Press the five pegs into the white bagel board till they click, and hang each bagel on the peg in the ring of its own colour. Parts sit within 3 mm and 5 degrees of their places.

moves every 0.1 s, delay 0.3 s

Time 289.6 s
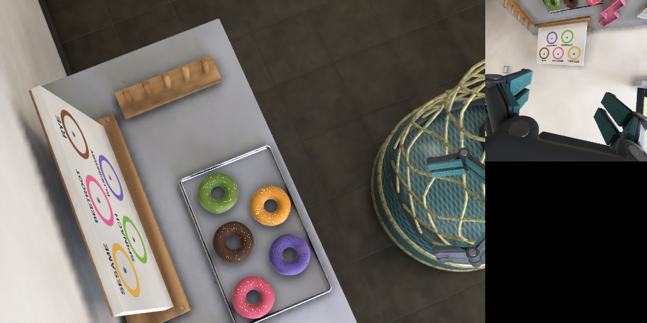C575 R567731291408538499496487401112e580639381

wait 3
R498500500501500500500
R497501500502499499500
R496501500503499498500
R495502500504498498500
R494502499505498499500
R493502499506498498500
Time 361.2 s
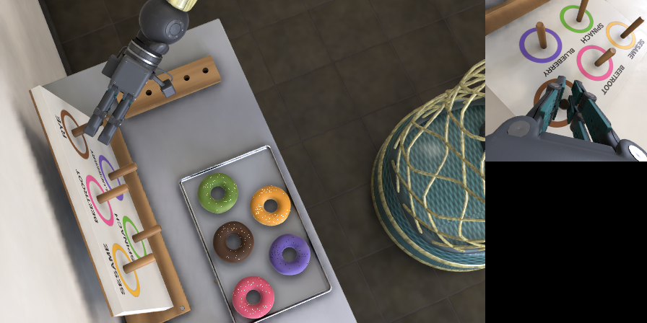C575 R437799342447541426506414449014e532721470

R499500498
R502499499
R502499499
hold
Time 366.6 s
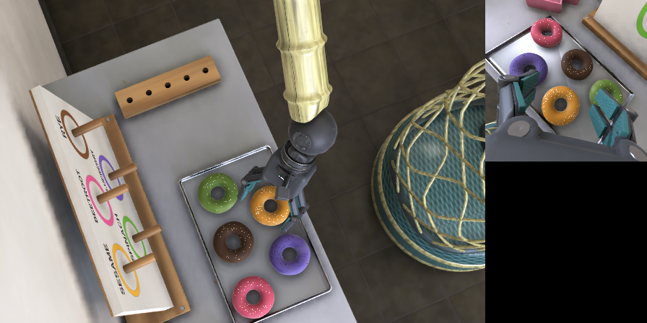C575 R514839313467584456421501561096e524710427

R499525500e495525499
R500521500
R501515500
R501508500
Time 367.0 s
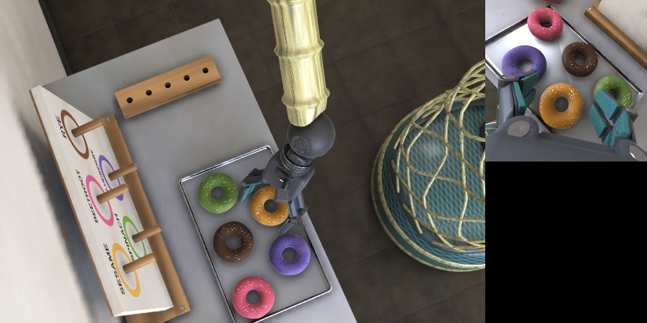C575 R514847313467584456421501561096e522716427

hold
hold
R500499500500500500484
hold
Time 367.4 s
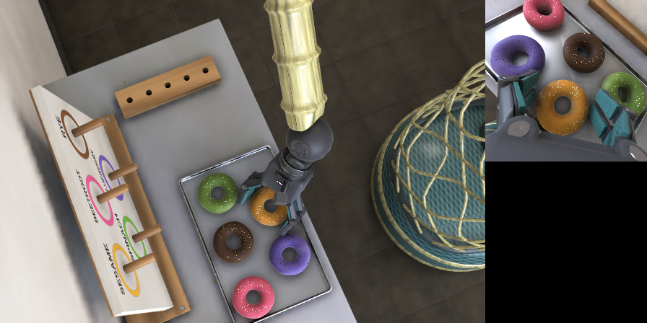C575 R514852313467584456421501561096e521723426

hold
hold
R500499499
R500492499
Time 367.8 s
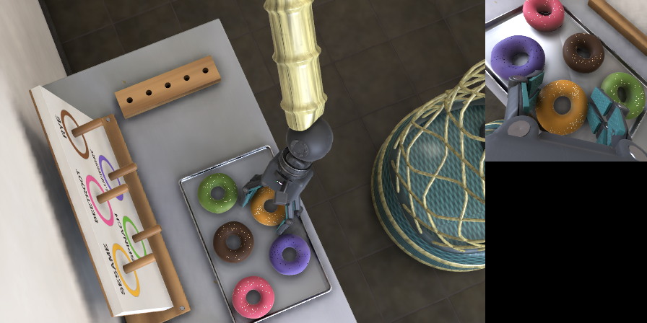C575 R514852313467584456421501561084e521723426

R500483499500499501500
R500477500502496504500e504477498
R500475500505492507500e506472492
R499476498506490510500e507469487
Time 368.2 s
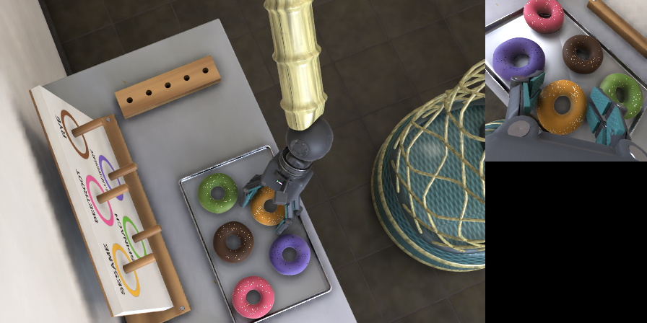C575 R514850313467584456421501561081e521721426

R499479497506489511500e507471485
R498481497506490510500e507474486
R498484498505491508500e507478488
R499487498504493506500
